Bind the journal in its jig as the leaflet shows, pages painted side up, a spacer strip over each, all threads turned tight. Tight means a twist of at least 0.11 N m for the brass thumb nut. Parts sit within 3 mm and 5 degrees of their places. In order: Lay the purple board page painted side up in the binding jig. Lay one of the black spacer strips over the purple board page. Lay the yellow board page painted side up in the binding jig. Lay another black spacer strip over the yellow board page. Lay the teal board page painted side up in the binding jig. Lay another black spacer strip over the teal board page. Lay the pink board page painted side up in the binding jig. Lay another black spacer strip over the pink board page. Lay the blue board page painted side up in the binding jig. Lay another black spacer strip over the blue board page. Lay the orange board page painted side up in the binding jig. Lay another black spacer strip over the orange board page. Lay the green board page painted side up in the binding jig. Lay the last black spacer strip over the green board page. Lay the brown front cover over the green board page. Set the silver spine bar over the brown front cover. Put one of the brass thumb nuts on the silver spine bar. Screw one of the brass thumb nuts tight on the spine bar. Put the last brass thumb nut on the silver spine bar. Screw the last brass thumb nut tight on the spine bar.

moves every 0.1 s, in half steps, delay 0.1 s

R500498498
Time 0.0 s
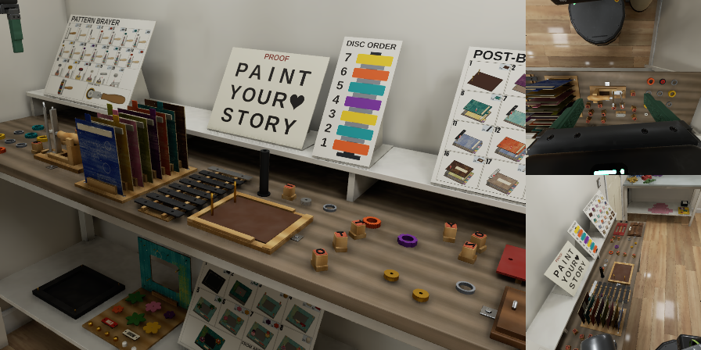C522 R350541536500600500411500547110e327463449

B500496500
R500500498 B501487500
B501474500
B502461500
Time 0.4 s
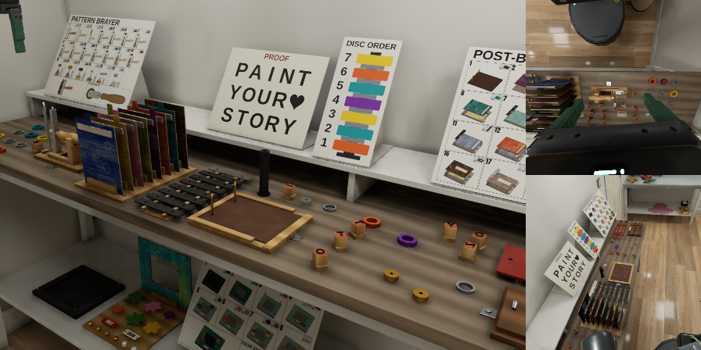C522 R352541535500600500411500546110e329463448

B503451500
B503444500
B503440500
B503439500
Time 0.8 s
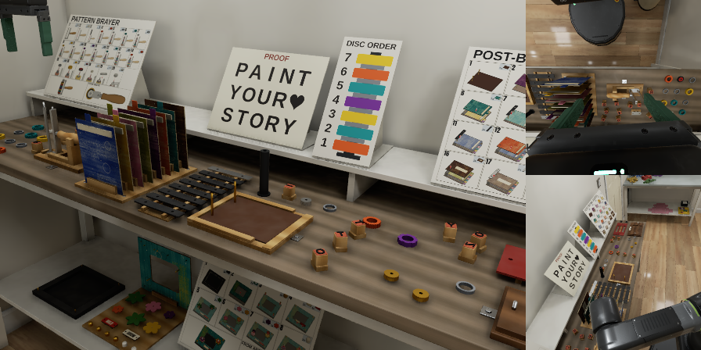C522 R373541525500600500411500547110e348463439

B503440500
B502444499
B502451499
B502461500
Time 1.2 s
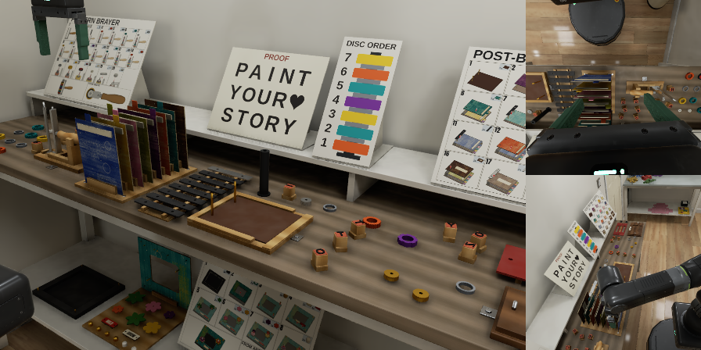C522 R397541514500600500412500547110e372463428

B502473500
B501485500
hold
hold
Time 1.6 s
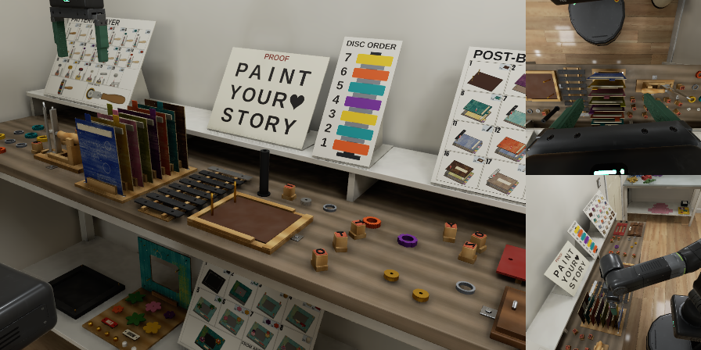C522 R407541510500600500412500547110e383463423

hold
hold
hold
R513504495500500500460
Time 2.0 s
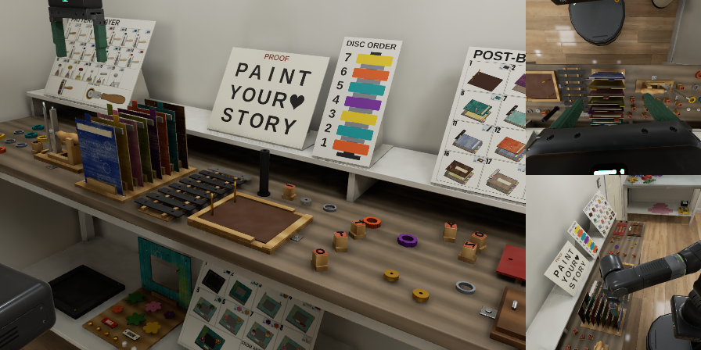C522 R406541510500600500412500547110e383463423

R529508488500502500460
R553516478500502500460
R577524471500502500500
R593530464500504500461
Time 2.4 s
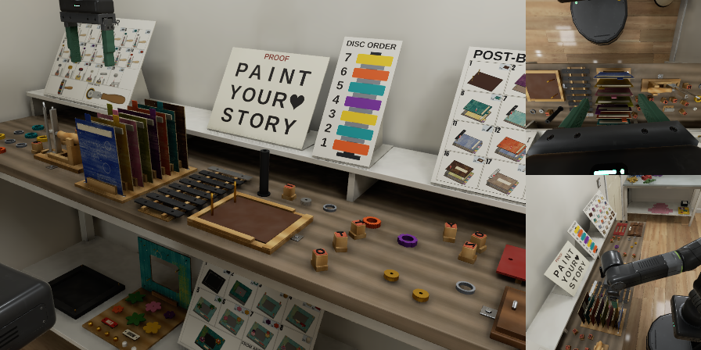C522 R415544507500600500412500547078e385463423

R599532463
R602532462500504498500
R602534462500504498500
R601534464500504498500
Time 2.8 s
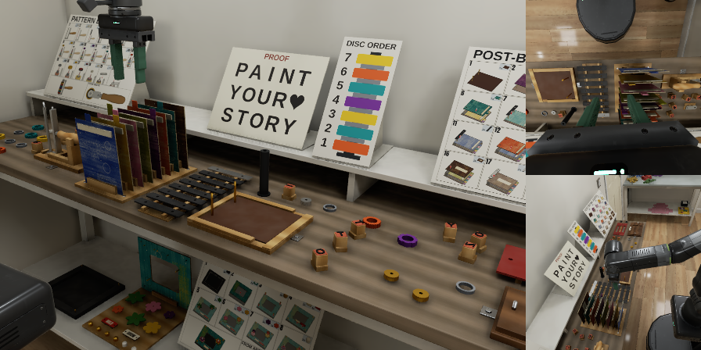C522 R437551499499600500413499550050e390463424

R601538464500504500500
R594550470500504498500
R584564476500504498500
R568580487
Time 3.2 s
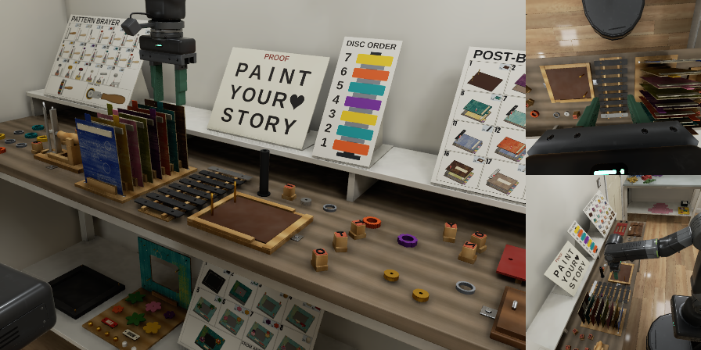C522 R458562492499600501415499553050e399466429

R552588496498502498500
R535580501498502498500
R522564502500502498500
R512542500
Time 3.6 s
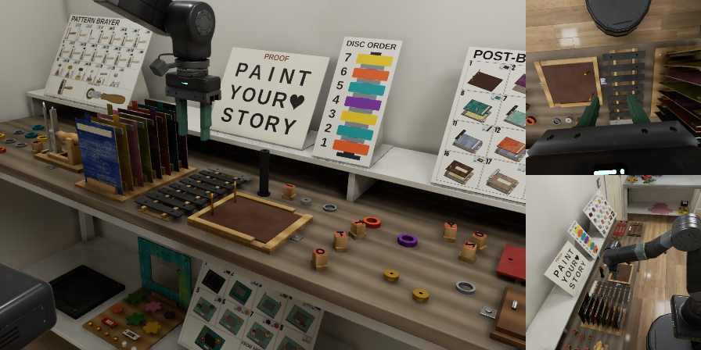C522 R469580492500600500416500554050e410471439

R506524501
R502510500
hold
hold
